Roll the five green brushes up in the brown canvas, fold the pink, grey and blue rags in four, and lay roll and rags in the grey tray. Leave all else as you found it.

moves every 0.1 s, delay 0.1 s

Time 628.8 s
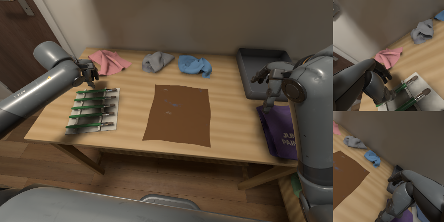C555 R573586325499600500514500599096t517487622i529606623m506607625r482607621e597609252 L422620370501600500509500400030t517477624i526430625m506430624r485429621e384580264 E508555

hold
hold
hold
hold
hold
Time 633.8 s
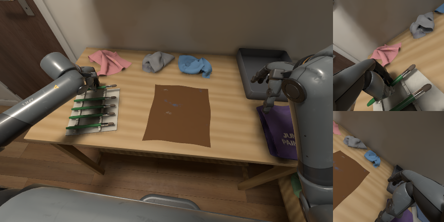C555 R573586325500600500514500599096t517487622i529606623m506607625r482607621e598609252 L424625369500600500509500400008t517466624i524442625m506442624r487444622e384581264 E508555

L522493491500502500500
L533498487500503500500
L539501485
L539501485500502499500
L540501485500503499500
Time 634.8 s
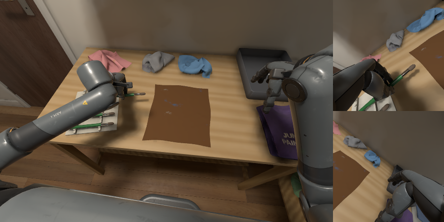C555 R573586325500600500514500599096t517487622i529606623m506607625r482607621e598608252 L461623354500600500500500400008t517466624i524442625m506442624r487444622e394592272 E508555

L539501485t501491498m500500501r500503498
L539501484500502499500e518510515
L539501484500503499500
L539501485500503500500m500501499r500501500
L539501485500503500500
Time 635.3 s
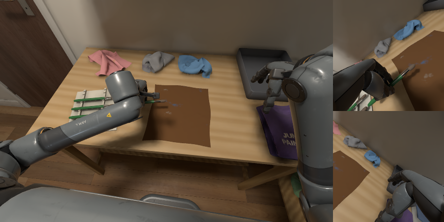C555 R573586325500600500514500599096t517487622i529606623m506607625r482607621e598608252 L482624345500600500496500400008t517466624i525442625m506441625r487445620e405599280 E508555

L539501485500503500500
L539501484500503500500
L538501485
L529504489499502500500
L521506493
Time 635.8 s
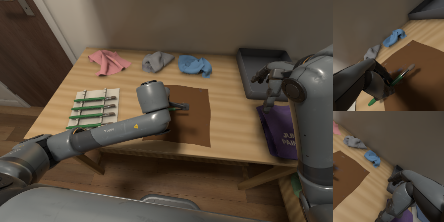C555 R573586325500600500514500599096t517487622i529606623m506607625r482607621e597608252 L503625337500600500491500400008t517466624i525442625m506441625r487445621e420604287 E508555

L517507495500501499500e511502505
L516508495
L516507496500501500500
L516506496
L510505497
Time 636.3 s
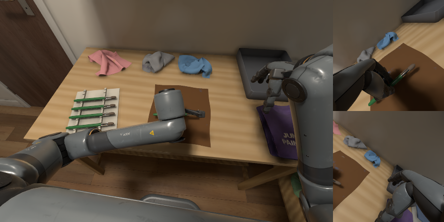C555 R573586325500600500514500599096t517487622i529606623m506607625r482607621e598608252 L513629334500600500489500401008t517466624i525442625m506441625r487445621e427606289 E508555

hold
hold
hold
L498502501500502500500
L498505502500505500500
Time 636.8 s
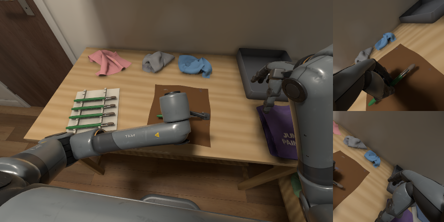C555 R573586325500600500514500599096t517487622i529606623m506607625r482607621e598608252 L514630334500600500489500401008t517466624i525442625m506441625r487445621e427606289 E508555

L497506502500506500500
L497506502500505500500
L498505502500503500500
L500504501
L500503500
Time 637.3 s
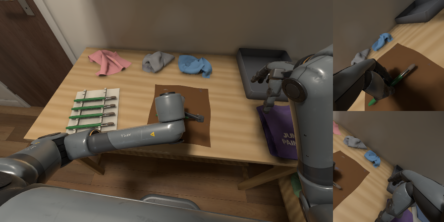C555 R573586325500600500514500599096t517487622i529606623m506607625r482607621e598608252 L513633335500600500481500402008t517466624i525442625m506441625r487445621e423605288 E508555

L500503500
L500502500
hold
hold
Lt500496499i500503499r500501500
Lt501500500i500501500m500501500r500501500
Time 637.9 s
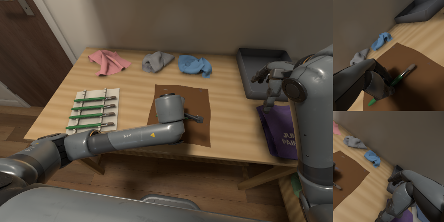C555 R573586325500600500514500599096t517487622i529606623m506607625r482607621e597608252 L513634335500600500481500402008t517466624i525442625m506441625r487445621e423605288 E508555

Lt500501500i500499500m500499500r500499500
Lt500501500i500498500m500498500r500498500
Lt500502500i500498500m500497500r500497500
Lt500503500i500497500m500496500r500496500
Lt500504500i500495500m500496500r499492500
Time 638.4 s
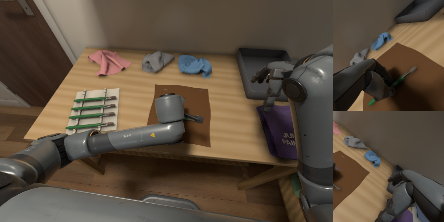C555 R573586325500600500514500599096t517487622i529606623m506607625r482607621e597608252 L513634335500600500481500402014t517469624i525439625m506438625r486442621e423605288 E508555

Lt499502500
Li500498500
hold
hold
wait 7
L500495500
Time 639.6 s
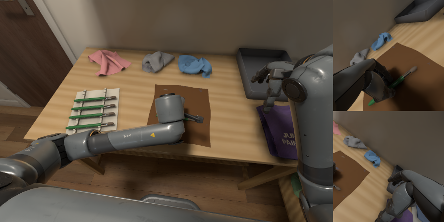C555 R573586325500600500514500599096t517487622i529606623m506607625r482607621e597608252 L513634335500600500481500402019t517471624i525435625m506436625r486435621e423605288 E508555

L500490499
L500488499
L500489500
L500493500
L500498500
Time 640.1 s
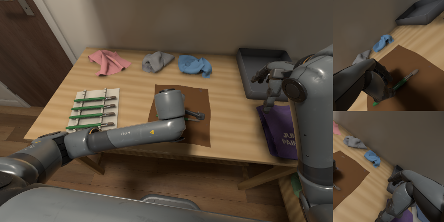C555 R573586325500600500514500599096t517487622i529606623m506607625r482607621e597608252 L513629335500600500481500402019t517471624i525435625m506436625r486435621e424605289 E508555

hold
hold
L493495501t500504500i500496500m500496500r500496500
L486489503500498500500i500495500m500495500r500495500e489494500
L482487504
L481487504500498500500
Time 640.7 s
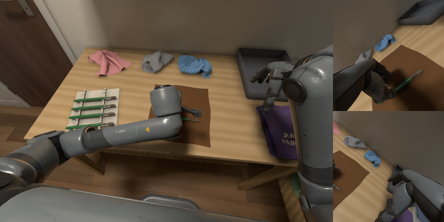C555 R573586325499600500514500599096t517487622i529606623m506607625r482607621e598609252 L508625336500600500483500402027t517475624i526431625m506431625r485431621e420603289 E508555

L472492507500497500500
L462497510500496500500
L457499511500496500500
L457499512500496500500e469488483
L457499512500495500500e470486483
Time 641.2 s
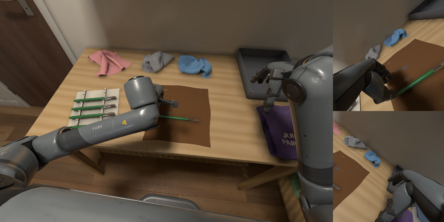C555 R573586325499600500514500599096t517487622i529606623m506607625r482607621e598609252 L489623341500600500489500401028t516475624i526430625m506431625r485430621e406599281 E508555

L458498512500496500500
L458498512500496501500
L458499511500496501500
L457499511501496500500
L458499512501496500500
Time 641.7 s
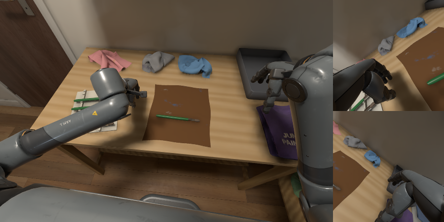C555 R573586325499600500514500599096t517487622i529606623m506607625r482607621e597608252 L465622348500600500497500400028t516475624i526430625m506431625r485430621e392591270 E508555

L458499512500496500500e482482483
L457499512500495500500
L457498512500495501500
L458498511500496501500
L457499511500496500500
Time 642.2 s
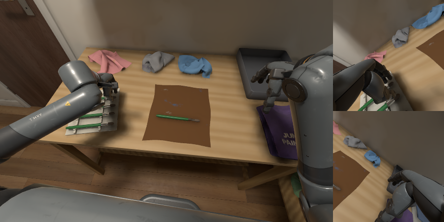C555 R573586325499600500514500599096t517487622i529606623m506607625r482607621e597608252 L442621354500600500505500400028t516475624i526430625m506431625r485430621e384582261 E508555

L459500510500496500500
L467504508500497500500
L476509505
L481511503500499501500
L483511502500498501500
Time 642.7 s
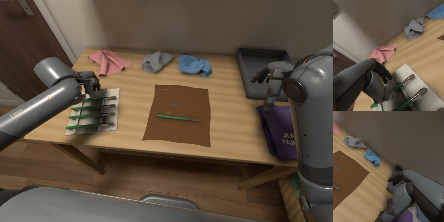C555 R573586325499600500514500599096t517487622i529606623m506607625r482607621e597608252 L425624358500600499509499400028t516475624i526430625m506431625r485430621e382580255 E508555

L489512502
L496514501
L500514500
L501513499
L501507500e500500499
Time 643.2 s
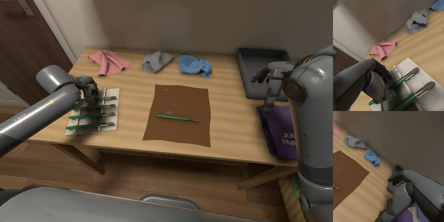C555 R573586325500600500514500599096t517487622i529606623m506607625r482607621e597608252 L422631359500600499510499401028t516475624i526430625m506431625r485430621e383582254 E508555

hold
L500500500
hold
Lt500494500i500505500m500503500r500504500
Lt500492500i499507500m500505500r501506500
Lt500492499i499507499m500505500
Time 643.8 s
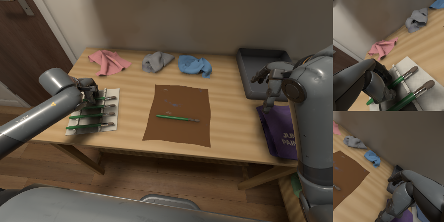C555 R573586325500600500514500599096t517487622i529606623m506607625r482607621e598609252 L422632359500600500511500401024t517473624i525433625m506432625r486432621e383582254 E508555

Lt500493499i499507499m500505500r501506500
Lt500494500i499506500m500505500r501506500
Lt500501500m500505500r501506500
Li500499500m500505500r501506499
Li500499499m500506500r501506499
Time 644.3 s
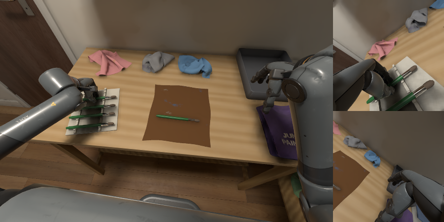C555 R573586325500600500514500599096t517487622i529606623m506607625r482607621e597609252 L422632359500600500511500401011t516467624i525441625m506440625r486441621e383582254 E508555

Lm500506500r501506500
Lt501497499i500502499m500500499r500501500
Lt501492498i500504499m500500499r500501500
Lt501488497i500505499r500502499
Lm500502499r500502499
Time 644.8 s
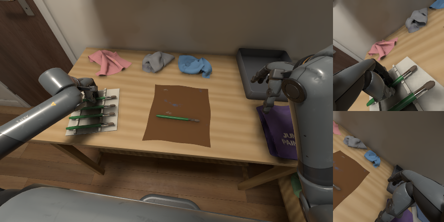C555 R573586325500600500514500599096t517487622i529606623m506607625r482607621e598609252 L422632359500600499510500401009t517468624i525442624m506443625r487444622e383582254 E508555

Lt501491498r500503499
hold
Li500504499
hold
hold
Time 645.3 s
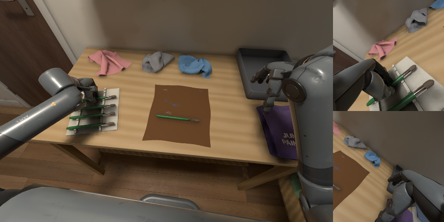C555 R573586325500600500514500599096t517487622i529606623m506607625r482607621e598609252 L422632359500600500510500401008t517467624i524442624m506443625r487445622e383582254 E508555

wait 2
L500496500
L500492500
L500490500
L501490499
L505490499500501500500
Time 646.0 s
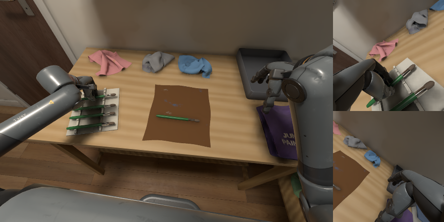C555 R573586325500600500514500599096t517487622i529606623m506607625r482607621e598609252 L422629359500600499511500401008t517467624i524442624m506443625r487445621e382581254 E508555

L509489498
L512488497500501500500
L514489496500501500500
L523494491500502500500
L533499487500504500500
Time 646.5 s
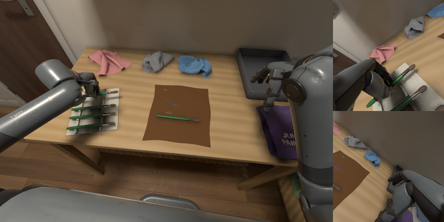C555 R573586325500600500514500599096t517487622i529606623m506607625r482607621e598609252 L429623357500600500509500400008t517467624i524442624m506443625r487445621e382580256 E508555

L537500485500504500500t499492498
L538501485500504500500
L538501485500504499500
L538501485500503499500
L538501485500503500500
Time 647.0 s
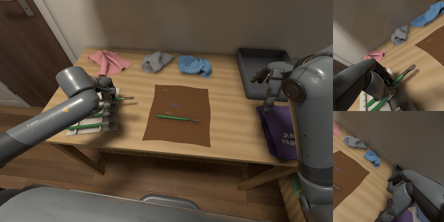C555 R573586325500600500514500599096t517487622i529606623m506607625r482607621e598609252 L449623348500600500501500400008t516467624i524442624m506443625r487445621e386586260 E508555

L538501485500504500500e510510515
L538501484499504500500
L537501484499504500500
L537501485500504500500
L537500485500504499500
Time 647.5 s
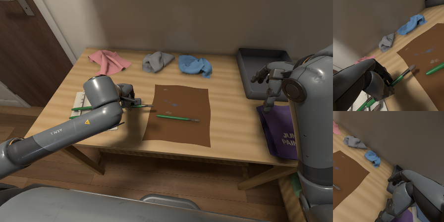C555 R573586325500600500514500599096t517487622i529606623m506607625r482607621e598608252 L470624340500600500495500400008t516467624i524442624m506443625r487445621e394594269 E508555

L538500484500504499500
L538501484500503500500
L537501485500503500500
L537501485499504500500
L538501485499504500500
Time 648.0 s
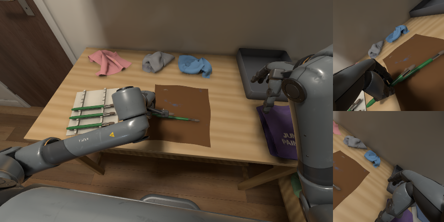C555 R573586325500600500514500599096t517487622i529606623m506607625r482607621e597608252 L490624331500600500488500401008t516467624i524442624m506443625r487445621e407602278 E508555

L537502485500504499500m500501500e527509516
L531505490500503499500
L525510495500502500500
L523512497500502500500
L521512498500503500500
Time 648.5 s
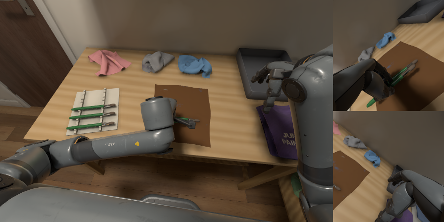C555 R573586325500600500514500599096t517487622i529606623m506607625r482607621e598608252 L508628326500600500482500402008t516467624i524442624m506443625r487445621e420607284 E508555

L513507499
hold
hold
hold
hold
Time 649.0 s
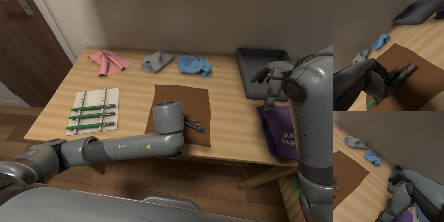C555 R573586325500600500514500599096t517487622i529606623m506607625r482607621e598608252 L512630325500600500480500402008t516467624i524442624m506443625r487445621e422607284 E508555

L500502500
L500505501
L500506501
L500506501
L500505501
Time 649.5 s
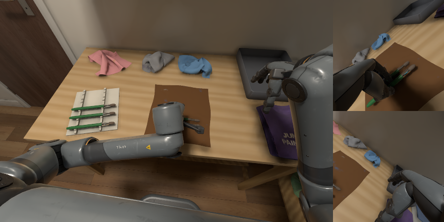C555 R573586325500600500514500599096t517487622i529606623m506607625r482607621e598608252 L512632326500600500480500402008t516467624i524442624m506443625r487445621e422607284 E508555

L500505501
L500503502
L500500504
L500499505
L501500505
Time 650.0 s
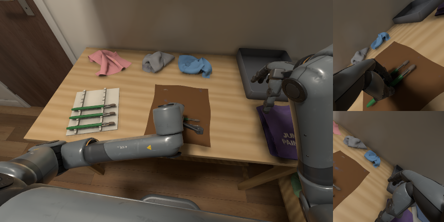C555 R573586325500600500514500599096t517487622i529606623m506607625r482607621e598608252 L512634327500600500480500402008t516467624i524442624m506443625r487445621e422607284 E508555

L501500505
L500500504
L500500502
hold
hold
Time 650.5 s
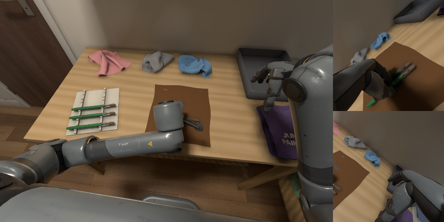C555 R573586325500600500514500599096t517487622i529606623m506607625r482607621e597608252 L513634329500600500480500402008t516467624i524442624m506443625r487445621e422607284 E508555

Lt500494499
Lt500498500i500501500m500501500r500501500
Lt500501500i500499500m500499500r500499500
Li500498500m500498500r500498500
Lt500502500i500498500m500497500r500497500
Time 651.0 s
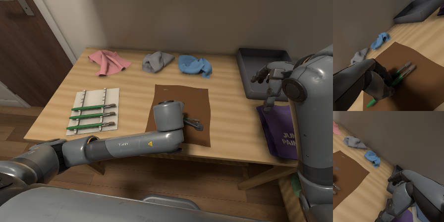C555 R573586325500600500514500599096t517487622i529606623m506607625r482607621e597608252 L513634329500600500480500402011t516469624i525441625m506442625r487445621e422607284 E508555

Lt500502500i500497500m500497500r500497500
Lt500504500i500497500m500496500r500496500
Lt500502500
hold
Li500499500
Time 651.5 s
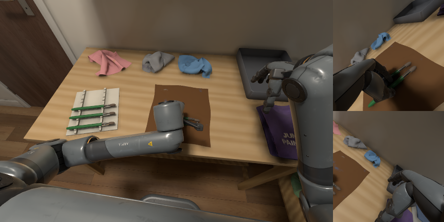C555 R573586325500600500514500599096t517487622i529606623m506607625r482607621e597608252 L513634329500600500480500402018t516472624i525437625m506438625r486440621e422607284 E508555

hold
hold
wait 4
L500495500
L500490500
L500488500m500498500r500496500e501496505
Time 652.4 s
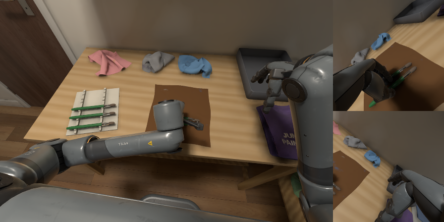C555 R573586325500600500514500599096t517487622i529606623m506607625r482607621e597608252 L513632329500600500480500402018t516472624i525437625m506437625r486440621e423607285 E508555

L500489500e501496505
L500494500t500499499m500499500e501498503
hold
Li500499500
hold
L499499500t500503500i500497500m500497500r500497499
L493494501500499500500t500505500i501495500m500495500r499494499
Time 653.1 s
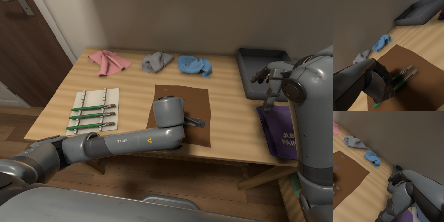C555 R573586325500600500514500599096t517487622i529606623m506607625r482607621e597609252 L513629329500600500480500402019t516471623i525436625m506436625r486436621e423606286 E508555

L486489503500498500500
L483487504500497500500r500497500
L481488504500497500500
L470492506500497500500i500499500
L459497509500496500500
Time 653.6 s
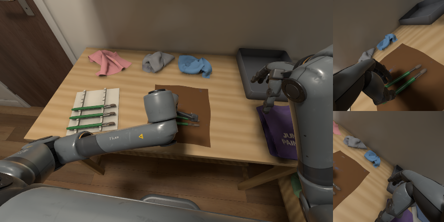C555 R573586325499600500514500599096t517487622i529606623m506607625r482607621e597609252 L504623331500600500485500401028t516475623i526431625m506431625r485430621e415604283 E508555

L454499510500495500500e465487481
L454498510500495500500e465484480
L454498510500496500500
L455499509500496501500
L454499509500495501500
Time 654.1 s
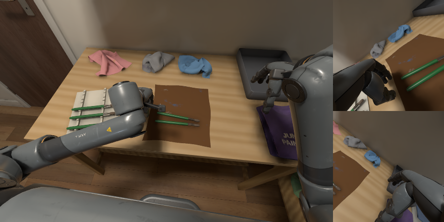C555 R573586325499600500514500599096t517487622i529606623m506607625r482607621e597609252 L479622336501600500493500400029t516476623i526430625m506431625r485430621e397596271 E508555

L454498510500495500500
L454498510500495500500
L454499510500495500500e480479476
L454499510500495500500
L454498510501495501500
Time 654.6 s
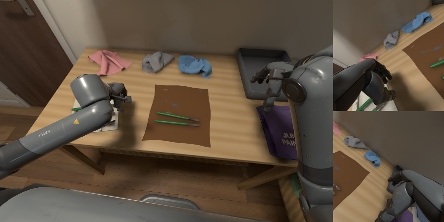C555 R573586325499600500514500599096t517487622i529606623m506607625r482607621e597609252 L454622342501600499502499400029t516476623i526430625m506431625r485430621e385586257 E508555

L454498510501495501500
L456500509500496500500
L465505506500497500500
L475509504500498501500
L481511503
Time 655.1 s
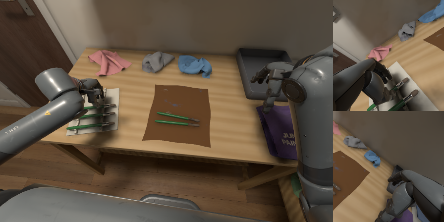C555 R573586325499600500514500599096t517487622i529606623m506607625r482607621e598609252 L432622347501600500509500400029t516476623i526430625m506431625r485430621e382581247 E508555

L482511503500499500500
L489512502
L497514500
L501514499
L501512500
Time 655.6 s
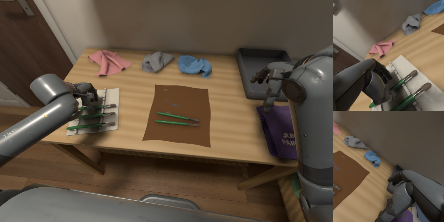C555 R573586325500600500514500599096t517487622i529606623m506607625r482607621e598609252 L426629347500600500510500400029t516476623i526430625m506431625r485430621e382583244 E508555

L500508500
hold
hold
hold
Lt500496500i500505500m500506500r500504500
hold
